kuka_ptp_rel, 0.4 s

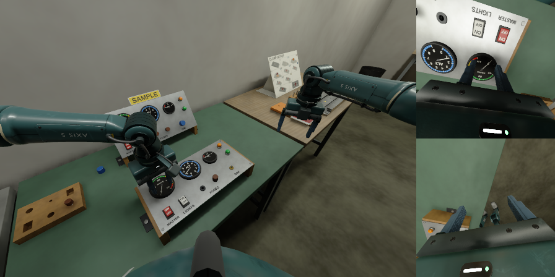R joints 97 39 -103 58 -80 86 -139, 591 -334 165, -1 0 -100, -39 -92 0, 94. L joints 98 42 -107 119 -90 77 116, 381 140 122, 0 -1 -100, -64 77 -1, 42. Torso joints 450. Base. Head 0 40. Camera 114 0 527, 77 0 -64, 0 -100 0

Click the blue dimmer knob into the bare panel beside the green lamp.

L: PTP_REL {A1 0.18, A2 11.67, A3 -2.61, A4 -9.34, A5 0.58, A6 -0.34, A7 -20.03}
